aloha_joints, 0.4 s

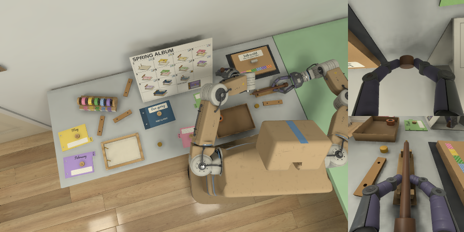R joints 89 36 -104 51 -64 70 101, 449 -213 29, -19 87 -45, 98 22 0, 9, tips 0 -13 145, 0 12 146. L joints 114 -8 -118 76 -69 -11 97, 560 81 51, 60 14 -79, -21 98 1, 21, tips 0 21 145, 0 -17 145. Torso joints 388. Base. Camera 1 400 1264, 24 -2 -97, -5 -100 1
[1.984, -0.142, -2.066, 1.328, -1.202, -0.195, 1.690, 0.17, 0.000, 0.021, 0.145, 0.000, -0.017, 0.145, 1.560, 0.635, -1.822, 0.896, -1.122, 1.227, 1.769, 0.07, 0.000, -0.013, 0.145, 0.000, 0.012, 0.146, 0.388, 0.000, 0.000, 0.000]

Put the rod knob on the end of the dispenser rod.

[2.053, -0.117, -2.009, 1.468, -1.277, -0.185, 1.787, 0.05, 0.000, 0.002, 0.137, 0.000, 0.010, 0.132, 1.584, 0.651, -1.804, 0.923, -1.149, 1.216, 1.776, 0.00, 0.000, 0.013, 0.131, 0.000, -0.024, 0.122, 0.388, 0.000, 0.000, 0.000]
